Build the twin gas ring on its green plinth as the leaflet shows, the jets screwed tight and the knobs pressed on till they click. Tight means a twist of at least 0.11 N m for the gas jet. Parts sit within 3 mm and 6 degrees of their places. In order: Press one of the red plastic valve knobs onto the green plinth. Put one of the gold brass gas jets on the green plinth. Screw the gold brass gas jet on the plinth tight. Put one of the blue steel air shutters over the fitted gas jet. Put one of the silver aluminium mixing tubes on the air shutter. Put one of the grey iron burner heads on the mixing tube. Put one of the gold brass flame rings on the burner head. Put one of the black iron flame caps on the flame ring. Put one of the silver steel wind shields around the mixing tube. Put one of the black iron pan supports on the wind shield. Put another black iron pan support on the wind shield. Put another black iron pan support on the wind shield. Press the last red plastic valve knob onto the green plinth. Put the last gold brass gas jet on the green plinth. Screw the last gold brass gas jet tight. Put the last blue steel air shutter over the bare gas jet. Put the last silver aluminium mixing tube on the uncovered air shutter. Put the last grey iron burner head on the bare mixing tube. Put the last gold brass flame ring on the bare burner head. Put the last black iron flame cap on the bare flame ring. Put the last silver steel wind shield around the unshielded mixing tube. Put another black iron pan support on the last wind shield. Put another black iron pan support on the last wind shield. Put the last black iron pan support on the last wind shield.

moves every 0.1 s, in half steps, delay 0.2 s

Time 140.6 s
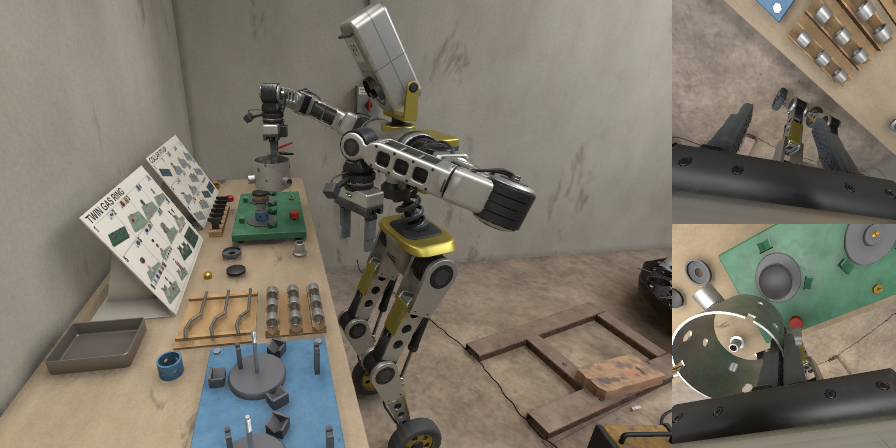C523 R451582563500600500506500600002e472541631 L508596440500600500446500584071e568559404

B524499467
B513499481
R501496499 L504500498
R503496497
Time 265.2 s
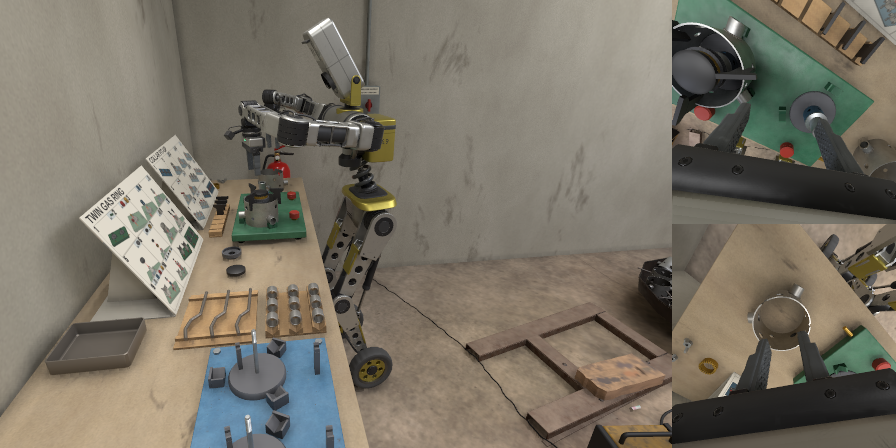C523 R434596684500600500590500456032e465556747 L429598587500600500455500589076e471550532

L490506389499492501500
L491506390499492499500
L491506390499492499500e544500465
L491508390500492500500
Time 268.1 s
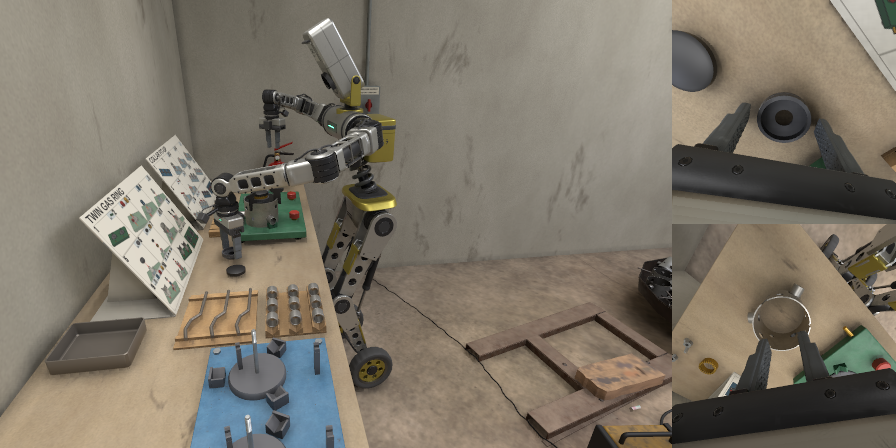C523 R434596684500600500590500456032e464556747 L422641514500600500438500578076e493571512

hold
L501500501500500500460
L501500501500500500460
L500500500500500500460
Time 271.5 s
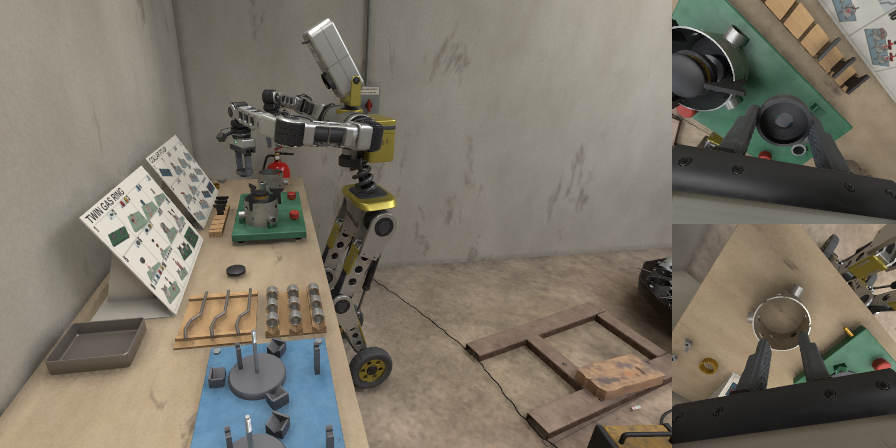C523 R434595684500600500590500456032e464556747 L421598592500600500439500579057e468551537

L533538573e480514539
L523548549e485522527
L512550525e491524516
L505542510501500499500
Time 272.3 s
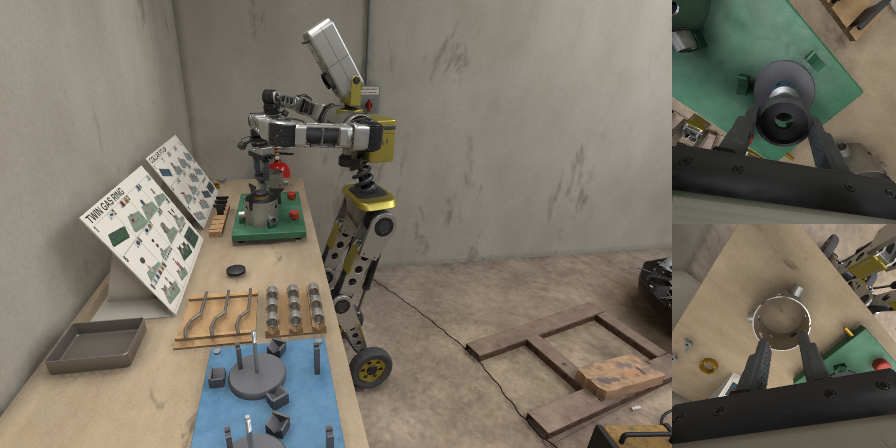C523 R434596684500600500590500456032e464556747 L432611614501600500439500579057e462556548

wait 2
L499500499
L499502499
L499506499
L500510500
L500510500
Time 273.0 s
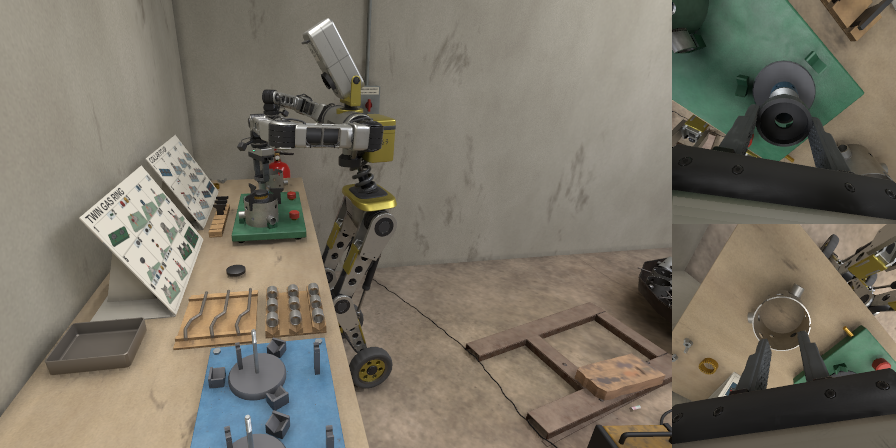C523 R434596684500600500590500456032e464556747 L431612614500600500439500579057e462556548

L500510500
L500510500
L500508500
L500504500
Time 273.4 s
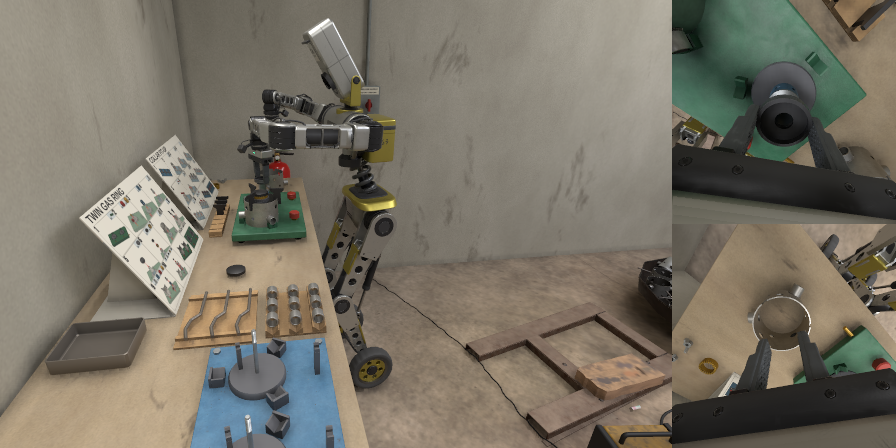C523 R434596684500600500590500456032e464556747 L431614614500600500439500579057e462557548

hold
hold
L500500500
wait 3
L500500500500500500519
hold
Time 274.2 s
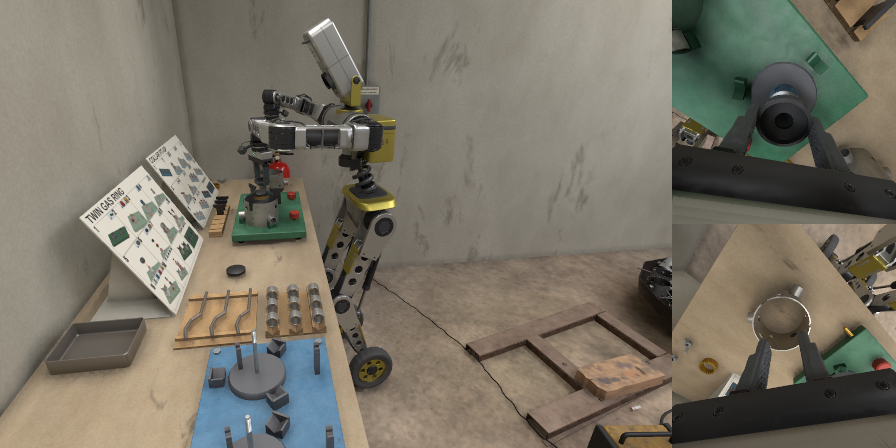C523 R434596684500600500590500456032e464556747 L431615614500600500439500579057e461558548

hold
hold
R496502499500500500534 L500496500
R486506500500498500500 L500484500
R472510501500496500500 L504468493
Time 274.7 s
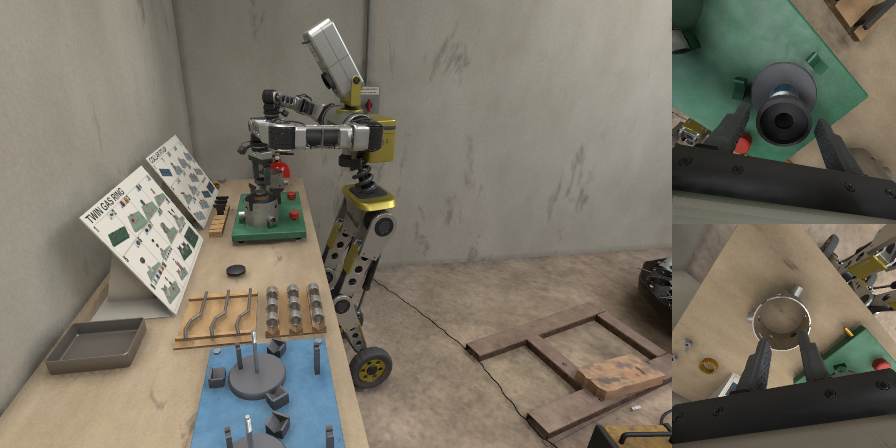C523 R434596684500600500590500456032e464556747 L431615614500600500439500579076e461558548

R456514500500492500500 L514456480
R443518499500486500500 L527452460
R432524499500478500500 L541458434
R424526499500472500500 L552468419
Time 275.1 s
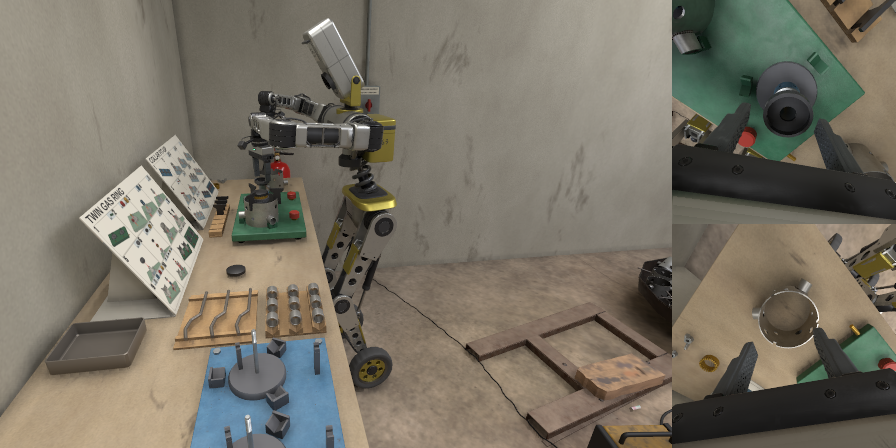C523 R430597684500600500591500458066e462555746 L432610613500600500439500579076e463555546

R418528499500470500500 L554476414
R415528499500470503500 L556480412500498500500
R415528499500470503500e462492470 L557482411
R416528498499470501500e461492466 L557482411
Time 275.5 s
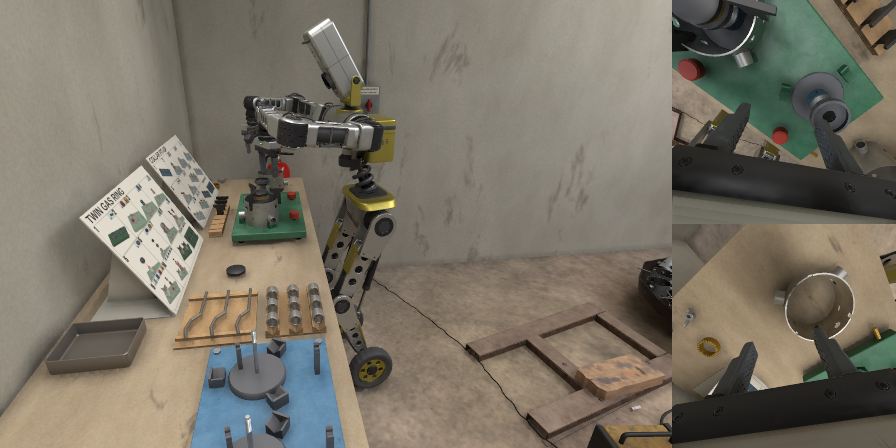C523 R412603684501600500597499477066e455554741 L442601596500600500439500579076e472551530

R415528499500470500500e458496460 L556484412
R415530499500470500500e458502457 L557484411
R416530498500470503500e456506453 L557484411
R418532499500470503500e459504450 L557484411499498499500
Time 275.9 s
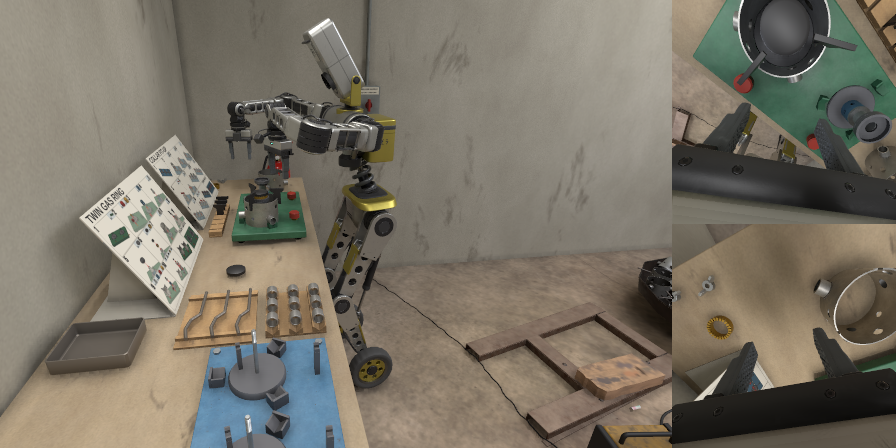C523 R394609684501600500600499499066e446553734 L454598577499600501438499578076e489552514

R418534499499470501500e460508446 L557486411
R422536498499470501500e459518442 L556488412
R432538499501474501500 L554492414
R442536500501478501500 L550496421
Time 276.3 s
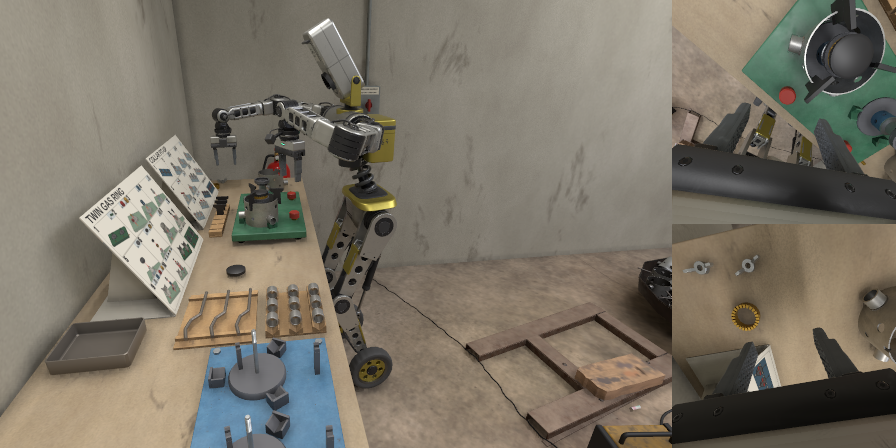C523 R376616684501600500598499521066e436554723 L467594558499600500437499578076e512553503

R455534498499484501500 L543502434
R469532498499490501500 L533508448
R483528500 L520512467
R492520500 L512514481
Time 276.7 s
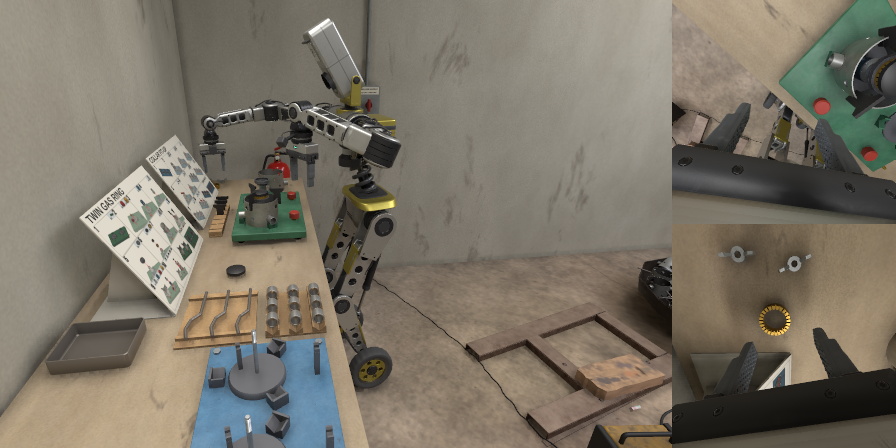C523 R364624684501600500593499537066e430559711 L477593541499600500437499578076e534557501

hold
hold
L500500500
hold
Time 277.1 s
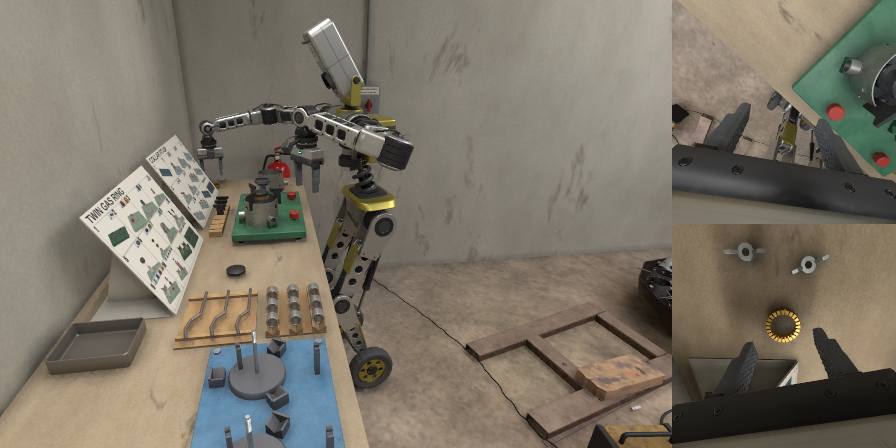C523 R362629684500600500592500539066e428562708 L480596536500600500437500578076e541559501

R499504501500498500500
R499516501
R500530500
R500540500
R500542500
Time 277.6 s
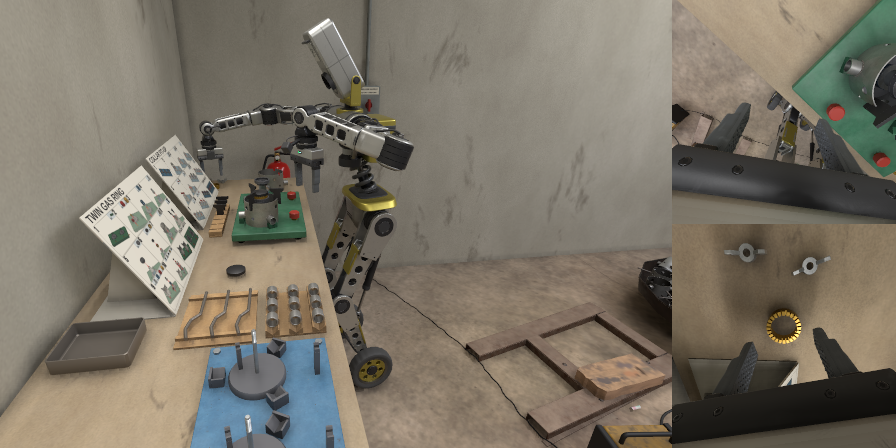C523 R361630684500600500592500539066e428563708 L480596536500600500437500578076e541559501

R500538500
R500530500
R500520500
R500512500
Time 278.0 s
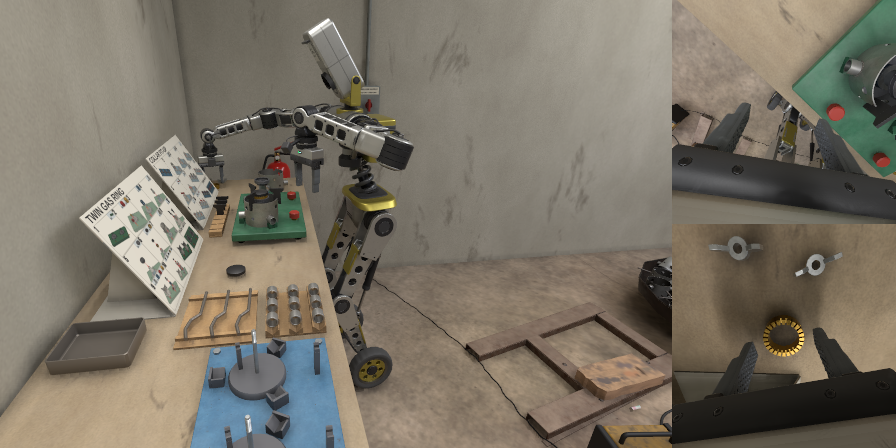C523 R361637684500600500592500540066e428567706 L480596536500600500437500578076e541559501

R500506500
hold
hold
R500500500500500500460
